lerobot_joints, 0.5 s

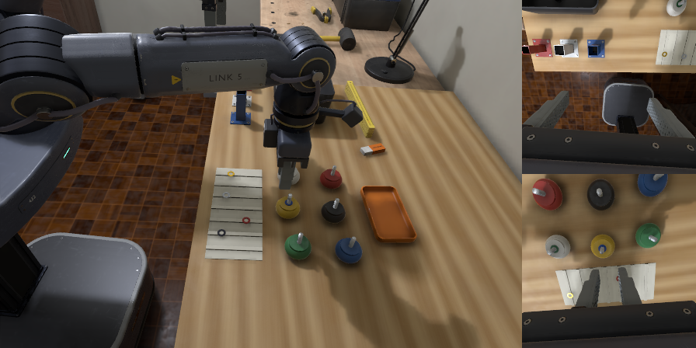R joints -15 71 7 27 -25 88 16, 664 -50 115, 0 0 -100, 8 -100 0, 25. L joints -11 23 -3 77 -19 83 11, 498 224 253, 0 0 -100, 0 -100 0, 110. Torso joints 506. Camera 626 -492 551, -1 71 -70, 99 8 7
{"right_j1.pos": -15.4, "right_j2.pos": 71.3, "right_j3.pos": 7.0, "right_j4.pos": 27.1, "right_j5.pos": -25.5, "right_j6.pos": 88.5, "right_j7.pos": 15.9, "right_grip.pos": 23, "left_j1.pos": -11.2, "left_j2.pos": 23.4, "left_j3.pos": -3.1, "left_j4.pos": 77.4, "left_j5.pos": -18.8, "left_j6.pos": 82.7, "left_j7.pos": 11.3, "left_grip.pos": 100, "t1.pos": 505.8}

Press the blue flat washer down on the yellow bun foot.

{"right_j1.pos": -13.9, "right_j2.pos": 57.7, "right_j3.pos": 7.0, "right_j4.pos": 47.3, "right_j5.pos": -24.9, "right_j6.pos": 82.5, "right_j7.pos": 18.7, "right_grip.pos": 23, "left_j1.pos": -11.2, "left_j2.pos": 23.5, "left_j3.pos": -3.1, "left_j4.pos": 77.2, "left_j5.pos": -18.8, "left_j6.pos": 82.7, "left_j7.pos": 11.3, "left_grip.pos": 100, "t1.pos": 505.7}
